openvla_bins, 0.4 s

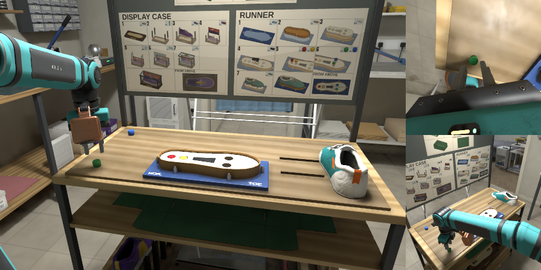R -330 43 866, 1 93 37, 95 -12 27, 31. Camera 423, -1 -93 -37

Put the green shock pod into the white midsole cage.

129 139 132 128 128 128 98
